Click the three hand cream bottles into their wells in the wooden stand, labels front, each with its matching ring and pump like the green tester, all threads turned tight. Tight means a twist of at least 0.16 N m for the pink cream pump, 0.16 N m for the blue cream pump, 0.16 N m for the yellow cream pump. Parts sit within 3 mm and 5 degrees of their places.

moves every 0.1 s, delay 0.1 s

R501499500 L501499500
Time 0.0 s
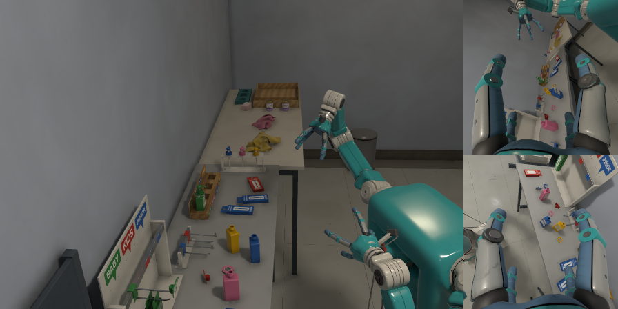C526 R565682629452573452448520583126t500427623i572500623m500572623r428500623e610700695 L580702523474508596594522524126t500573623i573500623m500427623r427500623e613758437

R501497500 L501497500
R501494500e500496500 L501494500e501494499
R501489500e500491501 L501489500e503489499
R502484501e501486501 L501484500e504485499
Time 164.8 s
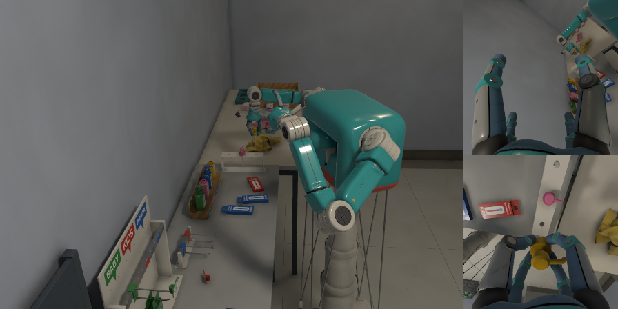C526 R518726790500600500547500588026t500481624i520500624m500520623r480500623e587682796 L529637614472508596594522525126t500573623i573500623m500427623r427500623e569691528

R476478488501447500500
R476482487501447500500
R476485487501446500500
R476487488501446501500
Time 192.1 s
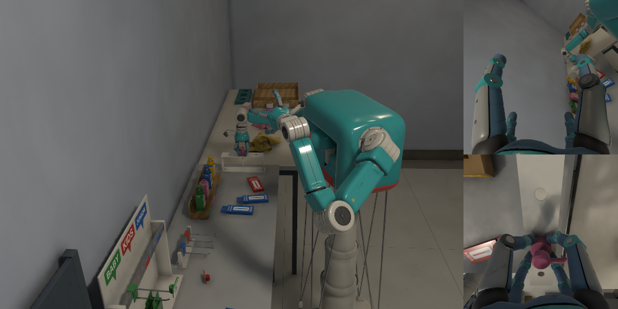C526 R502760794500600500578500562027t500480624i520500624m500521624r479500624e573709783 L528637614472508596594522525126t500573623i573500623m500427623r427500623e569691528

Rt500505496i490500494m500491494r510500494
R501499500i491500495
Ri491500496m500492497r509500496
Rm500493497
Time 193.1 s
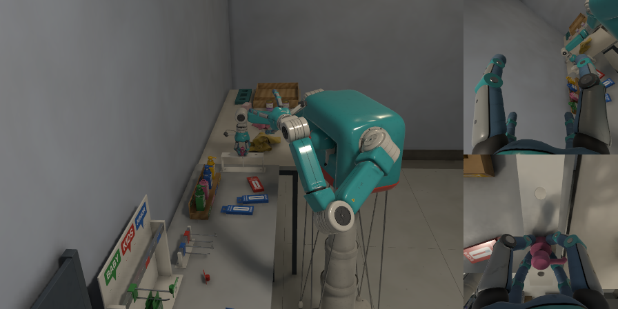C526 R502760794500600500578500562027t500480622i520500622m500521622r480500623e573709783 L528637614472508596594522525126t500573623i573500623m500427623r427500623e569691528

hold
hold
hold
R500486500
R501473500
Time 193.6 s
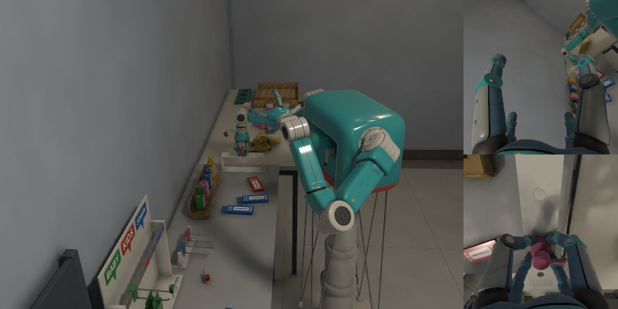C526 R502760794501600500578500562027t500480622i520500622m500521622r480500623e573708784 L528637614472508596594522525126t500573623i573500623m500427623r427500623e569691528

R501461500
R501455500500499500500e499480512
R501451500501497501500e501467518
R500451498502492502500e504458521
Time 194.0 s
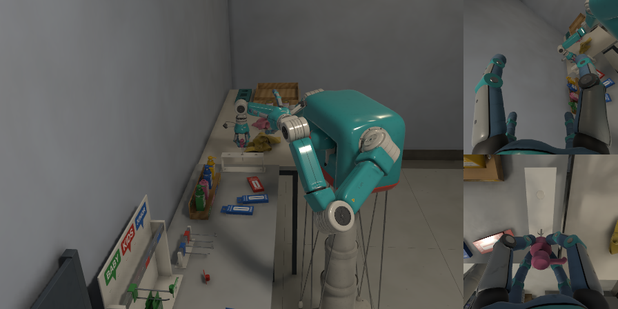C526 R502743794500600500577500563027t500480622i520500622m500521622r480500623e573699789 L528637614472508596594522525126t500573623i573500623m500427623r427500623e569691528

R497450491506477505500e506458518
R493450484511463508500e508458515
R489456477514456509500e505464511
R487464472516454508500
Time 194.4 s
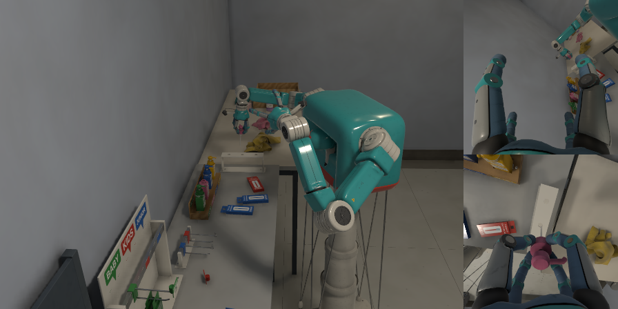C526 R499722790489599510547497588027t500480622i520500622m500521622r480500623e575682796 L528637614472508596594522525126t500573623i573500623m500427623r427500623e569691528

R485470470517454506500
R484474470517454505500
R484478469518453503500
R483481468519452501500
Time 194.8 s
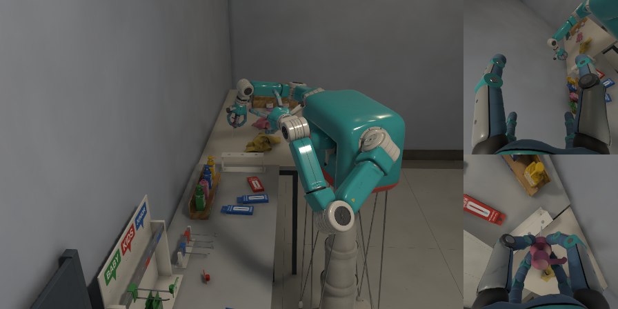C526 R493710777470593519482475595027t500480622i520500622m500521622r480500623e572674797 L528637614472508596594522525126t500573623i573500623m500427623r427500623e569691528

R482483468519452499500
R482486467519452498500i492499497
R482488467519452497500
R482490467520453496500
